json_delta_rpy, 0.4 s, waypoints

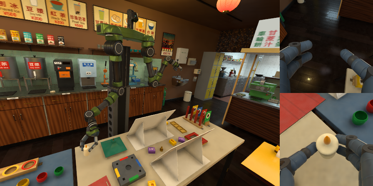R 274 -573 94, 44 -63 -64, -81 -58 2, 28, tips 0 -22 144, 12 23 146, -12 23 147. L 264 683 571, 9 82 -56, 99 -11 0, 50, tips 0 34 146, 12 -33 147, -12 -33 147. Base. Camera 929 -825 722, -62 72 -31, 74 67 7

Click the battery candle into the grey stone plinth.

{"right": {"position": {"x": 139.7, "y": 66.4, "z": 14.0}, "rotation": {"roll": 0.2, "pitch": 0.7, "yaw": 21.0}, "grip": 0.10, "thumb": {"thumb_x": 0.0, "thumb_y": 28.0, "thumb_z": -13.0}, "index": {"index_x": 0.0, "index_y": -24.9, "index_z": -9.8}, "middle": {"middle_x": 0.0, "middle_y": -25.9, "middle_z": -9.9}}, "left": {"position": {"x": 0.1, "y": -0.2, "z": 0.1}, "thumb": {"thumb_x": 0.0, "thumb_y": 0.0, "thumb_z": -0.3}, "index": {"index_x": 0.0, "index_y": -0.9, "index_z": 0.0}, "middle": {"middle_x": 0.0, "middle_y": -0.9, "middle_z": 0.0}}}
